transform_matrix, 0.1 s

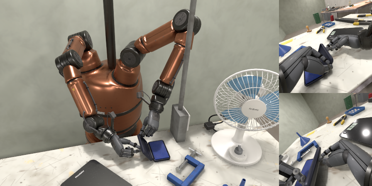R 416 409 54, -51 82 -25, 86 49 -17, 0, tips 12 32 104, 13 48 106, 5 37 62, -8 34 56. L 342 387 61, 35 -41 -84, -77 -64 -1, 0, tips 13 -31 104, 14 -46 105, 6 -36 58, -9 -35 52. Camera 1013 728 754, -75 -39 -54, -47 88 1
right matrix: 0.016 0.857 -0.515 0.416 0.300 0.487 0.820 0.409 0.954 -0.168 -0.249 0.054; gripper: 0.000; thumb: 0.012 0.032 0.104; index: 0.013 0.048 0.106; middle: 0.005 0.037 0.062; ring: -0.008 0.034 0.056
left matrix: 0.536 -0.767 0.353 0.342 -0.647 -0.642 -0.412 0.387 0.543 -0.008 -0.840 0.061; gripper: 0.000; thumb: 0.013 -0.031 0.104; index: 0.014 -0.046 0.105; middle: 0.006 -0.036 0.058; ring: -0.009 -0.035 0.052

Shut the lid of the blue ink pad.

right matrix: 0.016 0.857 -0.515 0.416 0.299 0.487 0.820 0.409 0.954 -0.167 -0.249 0.055; thumb: 0.013 0.031 0.105
left matrix: 0.535 -0.767 0.354 0.342 -0.647 -0.641 -0.412 0.386 0.543 -0.008 -0.840 0.061; gripper: 0.004; thumb: 0.013 -0.028 0.104; index: 0.013 -0.050 0.106
